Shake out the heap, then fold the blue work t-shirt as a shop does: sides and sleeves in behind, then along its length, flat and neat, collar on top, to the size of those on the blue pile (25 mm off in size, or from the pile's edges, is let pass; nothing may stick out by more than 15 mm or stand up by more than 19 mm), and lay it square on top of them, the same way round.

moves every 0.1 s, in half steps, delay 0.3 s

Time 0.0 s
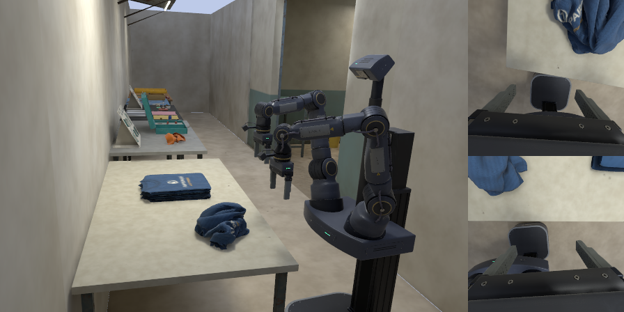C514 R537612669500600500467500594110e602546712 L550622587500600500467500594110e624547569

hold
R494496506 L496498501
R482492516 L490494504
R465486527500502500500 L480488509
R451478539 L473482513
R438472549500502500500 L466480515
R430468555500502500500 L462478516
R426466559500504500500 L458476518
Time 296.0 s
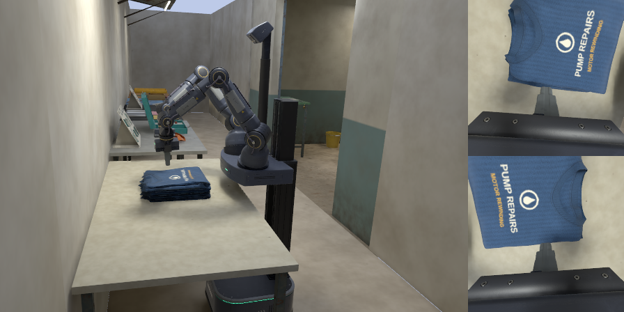C514 R410627745504599486404500473000e453524798 L424628688501598520594492534000e483522693

L494508483517478483500
L494506483517478483505
L494506483517478483500e473534476
L493506485518480484504e473534476
L493508485517480486500
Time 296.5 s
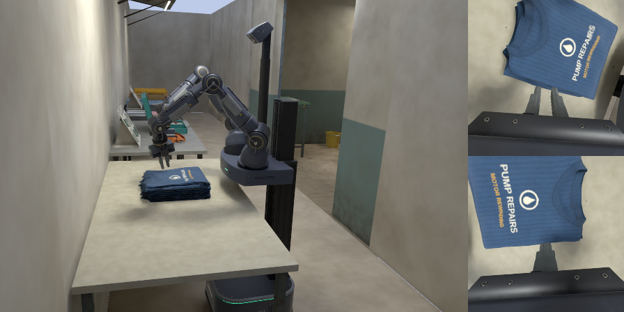C514 R410627745504599486404500473000e453524798 L422630684511593534583473549018e475529687

L493506485515478484504
L494506486517478483500
L493506485517478483504
L490512485517478483500
L487514490517478483500
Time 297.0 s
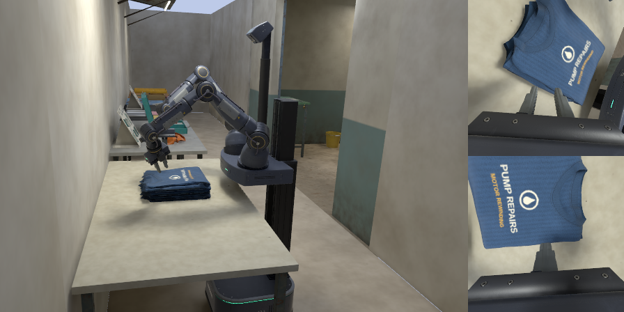C514 R410627744504599486404500473000e453524798 L420632680516585550567454558031e469538680

L486520495517480483500
L483524497517480486500
L480530500517478486500
L477532500517478483500
L477534500517478483500
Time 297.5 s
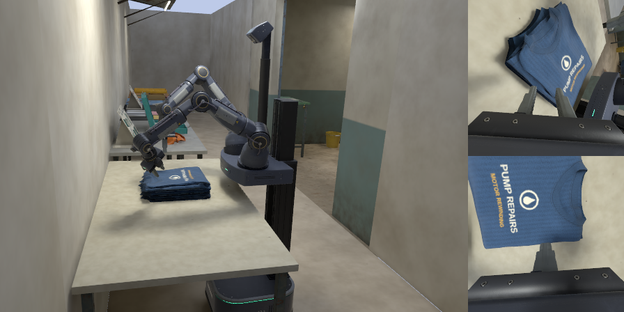C514 R410627745504599486404500473000e453524798 L417635677517574565547436560035e463549671

L479532502517478483500
L479532502517478483500
L476530502517478486500
L479530502515480487500
L482526502513482487500
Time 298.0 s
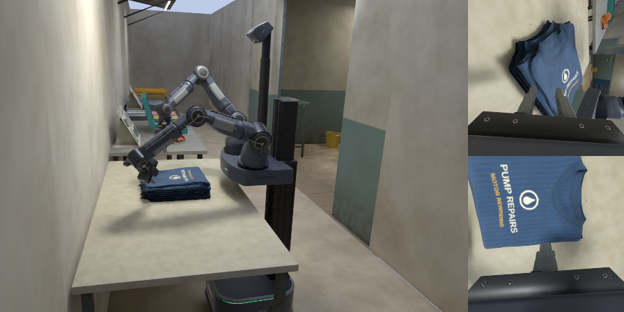C514 R410627745504599486404500473000e453524798 L411643677513561578525421556035e459565664

L484520502510486490500
L489514500507490493500
L494508500504494496500
hold
hold
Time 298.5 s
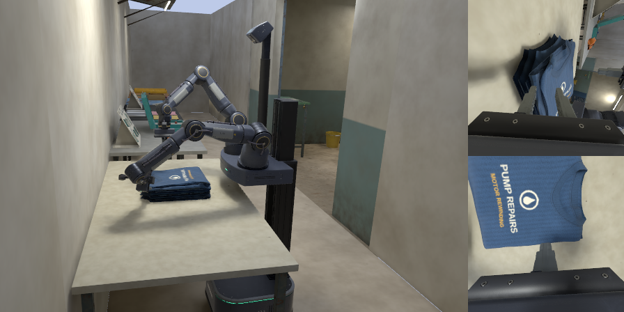C514 R410627744504599486404500473000e453524798 L405650677507549587506413549035e458579659

L503500503499502501500
L501500504496504501500
L500502506490504502500
L500502508487506502500
L500500508486508503500
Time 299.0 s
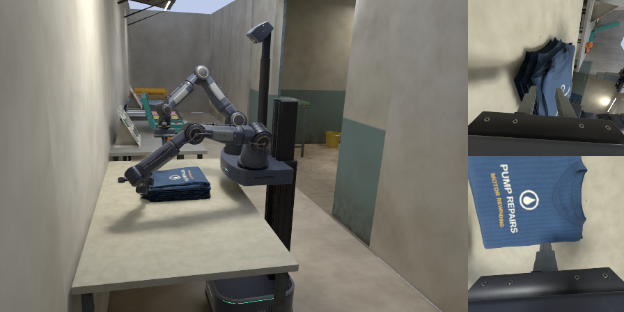C514 R410627744504599486404500473000e453524798 L404651677506547588503412547035e458581658

L499500510483510503500
L499500510483510503500
L500502511483510503497
L500502508483510503497e492482534
L500500508483510503500
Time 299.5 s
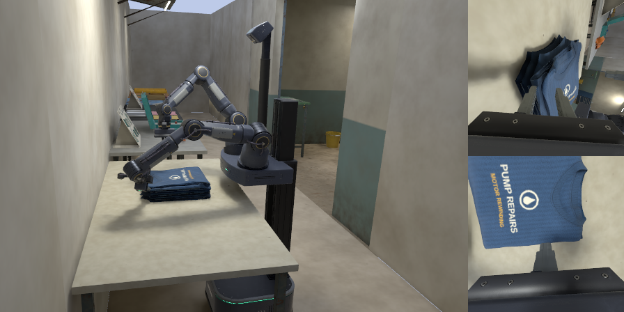C514 R410627744504599486404500473000e453524798 L404651678510557582508418556035e457577663

L500500511483510503500
L499502510484508504500
L499502510486508503500
L500500508486508503500
L500500506487506502500
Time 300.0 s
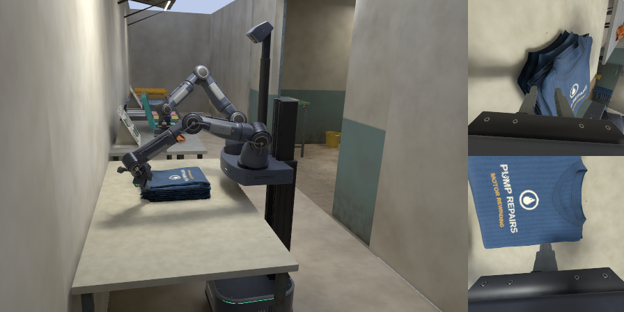C514 R410627745504599486404500473000e453524798 L403651681515569571515427567032e455572670

L500500506493504502500
L501506504496502501500
L504512504
L503512506
L503510506
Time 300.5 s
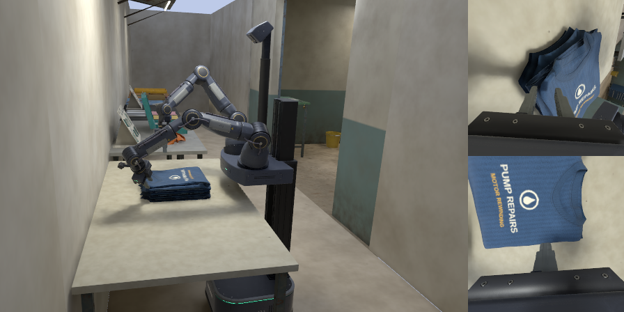C514 R410627745504599486404500473000e453524798 L403652683517576562521435573032e454569676

L503508506
L504506504
L504504507
L504502507
L503500508
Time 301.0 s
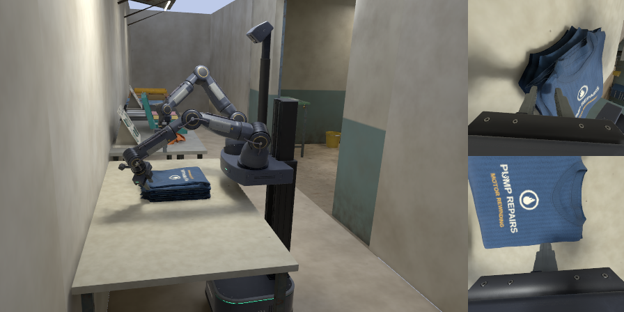C514 R410627745504599486404500473000e453524798 L403654684517577562521436574032e454569676

L503500508
L503500508
L504500507
hold
L503500503
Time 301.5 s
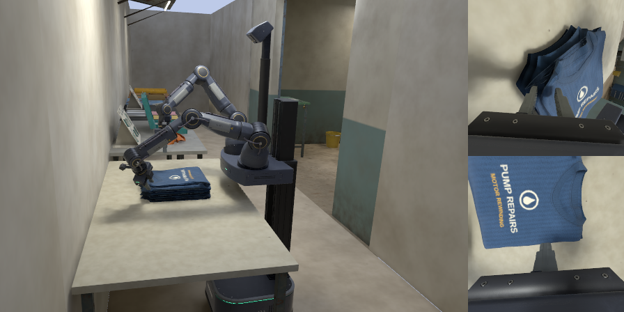C514 R410627745504599486404500473000e453524798 L403654686517577562521436574032e454568677

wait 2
L503500503
L504500507
L503500508
L503500508500500500497
L503500506
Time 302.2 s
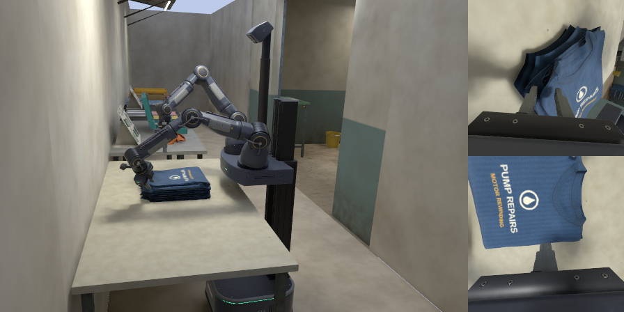C514 R410627745504599486404500473000e453524798 L404654687517577562521436574032e454568678

L504500504500500500492
hold
L501502499500500500494
L499504496
L500504494500500500495
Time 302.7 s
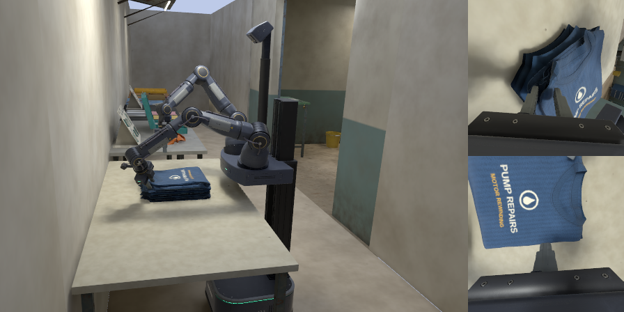C514 R410627745504599486404500473000e453524798 L404654688517577562521436574024e454567679

L501504496
L501502496500500500493
L500504494500500500493
L500504494
L501504496
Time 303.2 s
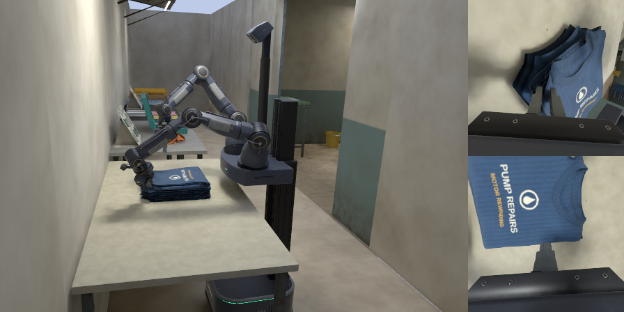C514 R410627745504599486404500473000e453524798 L404655687518577562521436574013e454568678

hold
L501500499500500500490
hold
hold
hold
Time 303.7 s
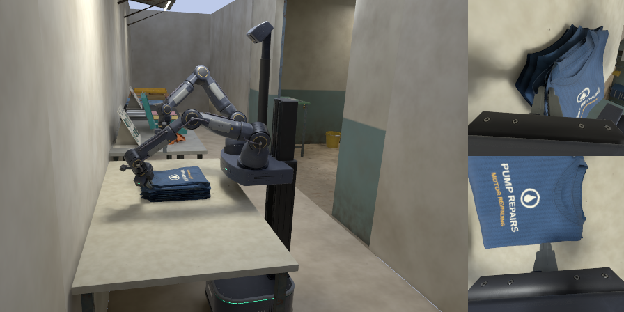C514 R410627745504599486404500473000e453524798 L404656686518577562521436574006e454569677

hold
L500498500503500500500
L501494499507500498500
L501492499514500497500
L501490499518500496500
L500490497520500494500
L500490497520500494500
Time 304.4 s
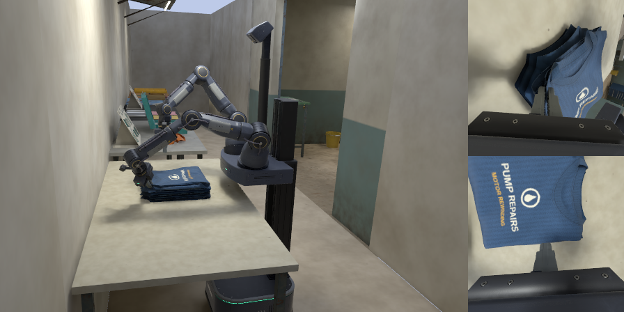C514 R410627745504599486404500473000e453524798 L404655686518575563521434572005e454570676

L500494494518500496500
L500496494518500496500
L498496493518500496500
L497498492516500496500
L497500492513500496500
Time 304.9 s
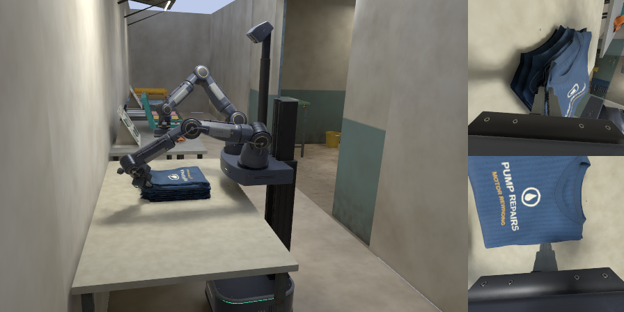C514 R410627745504599486404500473000e453524798 L403653685522563575517422561005e454579670

L497500494511500497500
L499500496510500498500
L501500496
L503500497
hold
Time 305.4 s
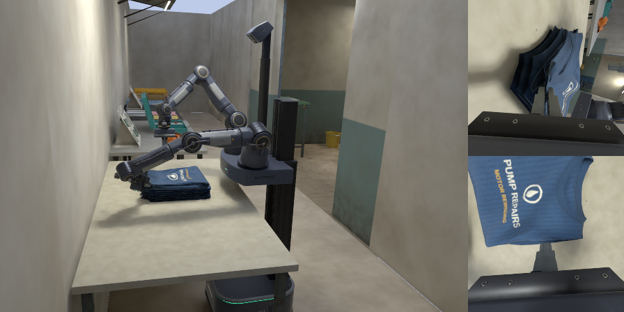C514 R410627745504599486404500473000e453524798 L402653683524552582514415550005e455594664

hold
hold
L503498503
L504498504497500500500
L506500506496500501500
L506502506496500501500
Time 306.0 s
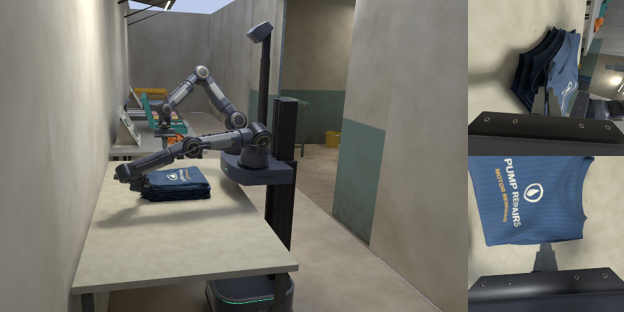C514 R410627745504599486404500473000e453524798 L402653683524550583514414548005e456598663

L506502506496500501500
L506500508496500501500
hold
hold
hold
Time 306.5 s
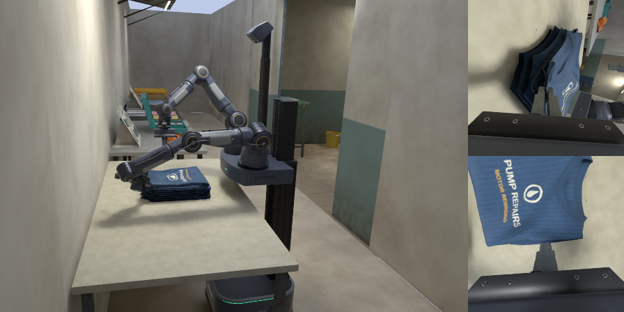C514 R410627744504599486404500473000e453524798 L403653684524553581515415551005e455591665

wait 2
R500502503500504497500
R499504504498508493510
R497506506494514489507
R496506507494516486509
R497508509494520483500
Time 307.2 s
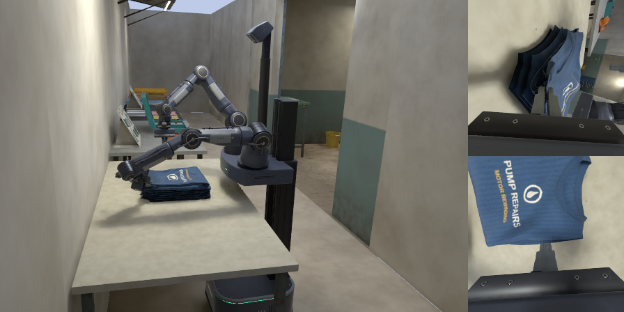C514 R410627745504599486403500474000e453524798 L403653684523554581515416552005e455589665

R496510510493522482510
R496510510491524480500
R493508510491524480504
R494508509491524480500
R494508509491524480503
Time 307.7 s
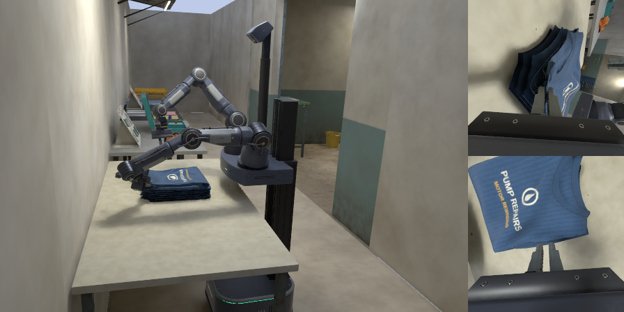C514 R409629746515597480401513489010e449528801 L403653684523554581515416552005e455589665

R494510509491524480500
R493508510491522480503
R492508509493522482500
R493508507493524482503
R494510509491524480500
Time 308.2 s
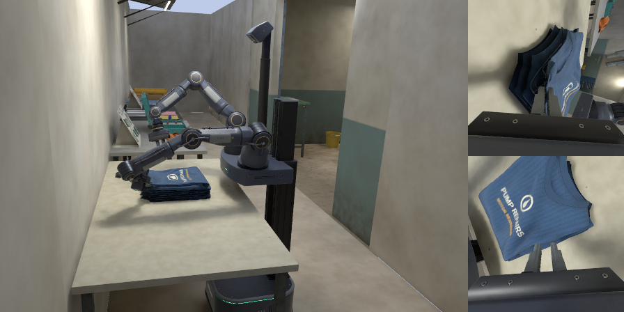C514 R407631749526591468405530509017e444533804 L403653684523554581515416552005e455589665

R493508510491524480504
R490508510491524480500
R492508509491522480503
R493510507493524482500
R493512507491524480500
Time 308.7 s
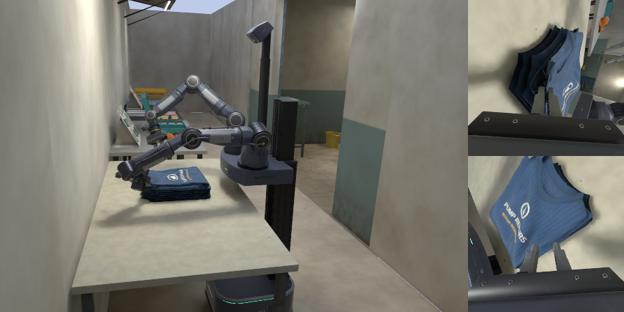C514 R405633751533583456415547525027e441539808 L403653684523554581515416552005e455589665

R490514504491524480500
R490516502491524480500
R492520500493524482500
R493522499493522482500
R490524499491524480500
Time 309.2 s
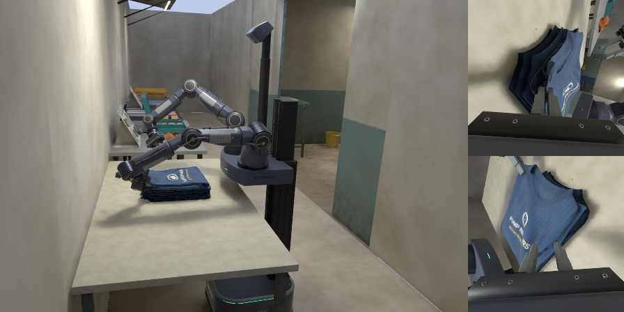C514 R402636753537573442432563537030e437546813 L403653684523554581515416552005e455589665

R490522499491524480500
R490522499491524480500
R489522497491524480500
R489524497493524482500
R490522499493524482500
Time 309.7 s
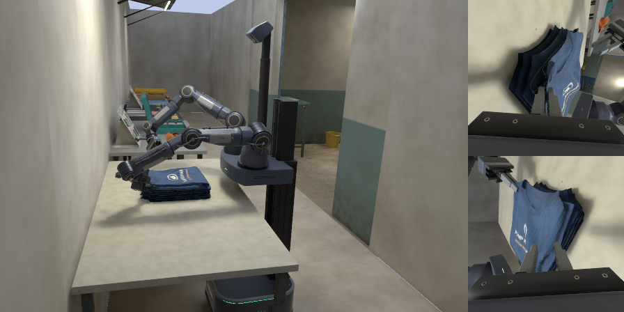C514 R399642752535562430453576544030e434554816 L403653684523554581515416552005e455589665

R492520500493520482500
R492518500493518485500
R493516499494516489500
R496510499497512492500
hold
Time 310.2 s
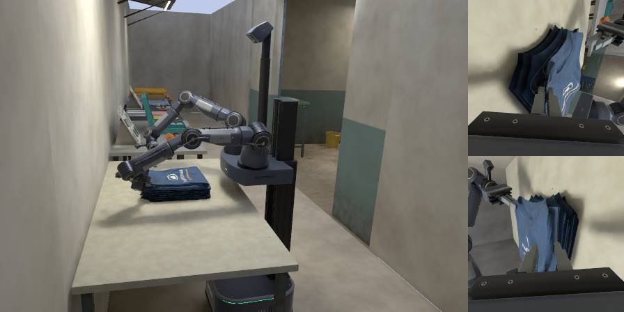C514 R396647752529551419476586546030e431563820 L403653684523554581515416552005e455589665

R500502500499502499500
hold
hold
R499500496504500501500
R493500490507500504503
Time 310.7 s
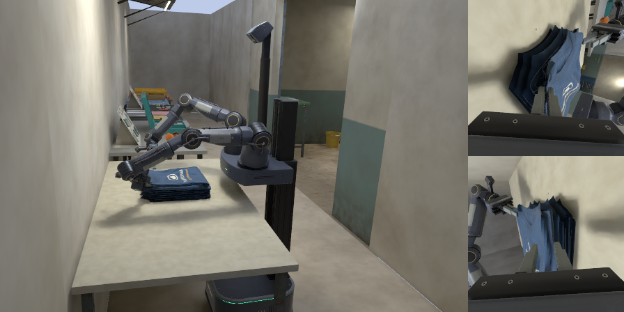C514 R394650752526547416487588545030e431566821 L403653684523554581515416552005e455589665

R486500483510500504500
R481502479513500504500
R480502475516500504500
R481504476516500504504
R484502482513500504500
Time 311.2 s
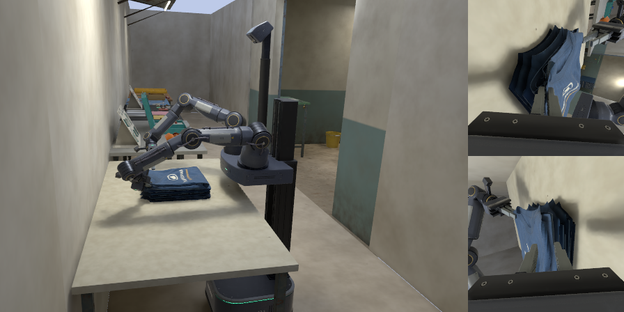C514 R393650750525551417485586549030e430565819 L403653684523554581515416552005e455589665

R489502486510500504500
R496504487
R503508486
R507508484
R507504484
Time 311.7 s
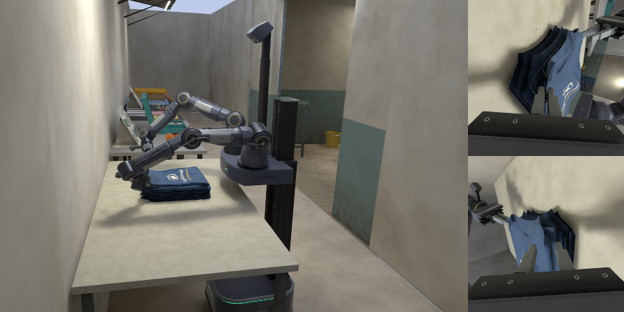C514 R388651745523561424482579558034e429563811 L403653684523554581515416552005e455589665

R505502486
R505502486
R505502486
R506500489
R504500490
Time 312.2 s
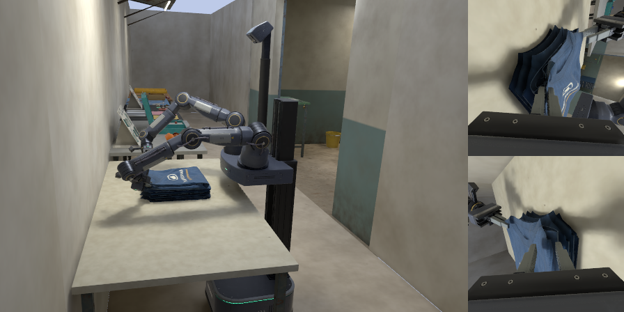C514 R388652741523562425482579559034e428563809 L403653684523554581515416552005e455589665

R503498491
R503498494
hold
hold
hold
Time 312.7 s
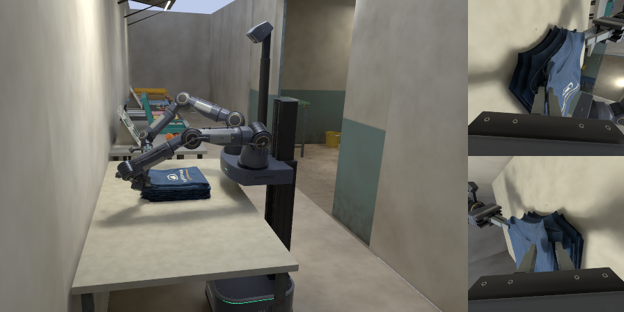C514 R389652738523562425482579559034e428563808 L403653684523554581515416552005e455589665

R501502499500500500496
R503502497500500500490
R503504497
hold
hold
R501500501500500500494
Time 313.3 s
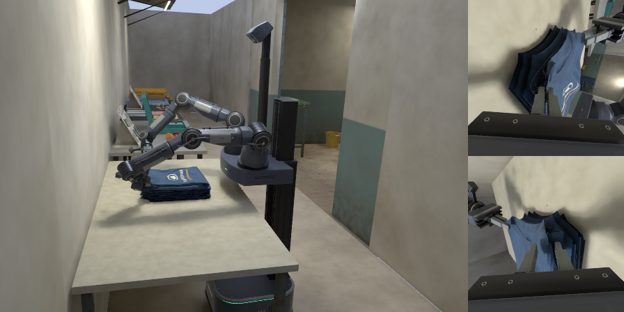C514 R389652737523562425482579559025e428563807 L403653684523554581515416552005e455589665

hold
R501502501
hold
R503502500500500500495
hold
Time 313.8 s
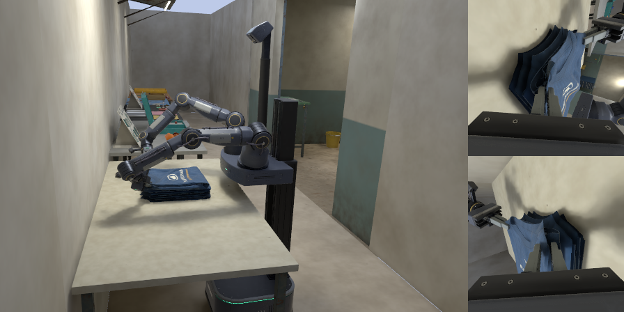C514 R389653737523561425482579559018e428564807 L403653684523554581515416552005e455589665

R501502501500500500493
R499504504500500500493
R500506506
R501504504
hold
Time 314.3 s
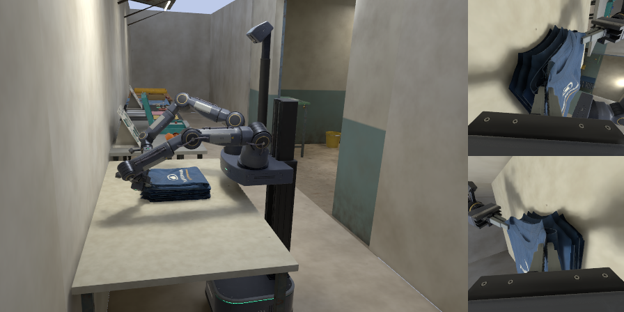C514 R389653737523561425482579559005e427564807 L403653684523554581515416552005e455589665

R501500501501500501490
hold
hold
hold
hold
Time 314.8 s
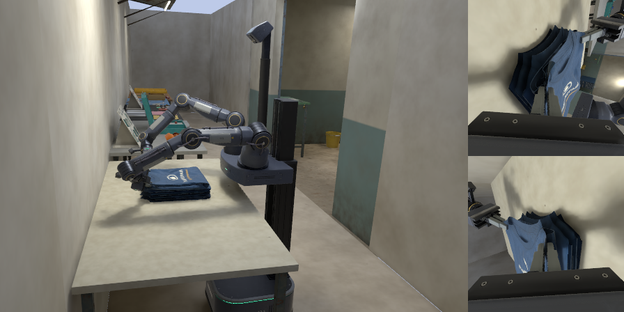C514 R389654738523562425482579559005e427565807 L403653684523554581515416552005e455589665

R500502503
R499502504497500500500
R497502506496500499500
R497500506493500499500
R497500506491500497500
R496500507491500497500
R497498506491500497500
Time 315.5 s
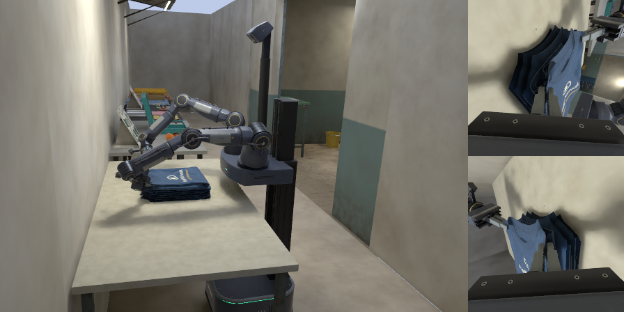C514 R388654739523560424483580558005e427566808 L403653684523554581515416552005e455589665

R497498506493500499500
R499500504494500500500
R499500501497500500500
hold
hold
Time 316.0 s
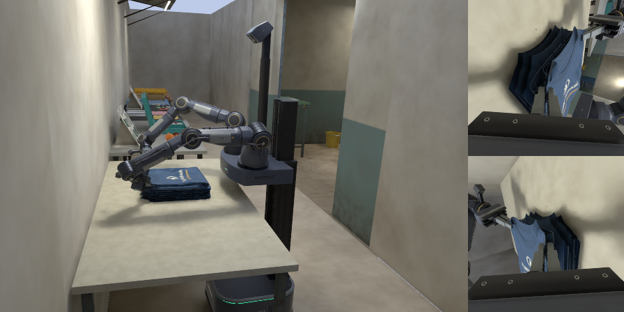C514 R387654740525554420484584552005e427570811 L403653685523554581515416552005e455589665

hold
R503498500 L503500500
R503498500500500500510 L503502500500500500510
R503496497500500500507 L504500501500500500507
R503494497500500500514 L503496503500500500514
R503492494 L503494506
R504492496500500500512 L503494506500500500510
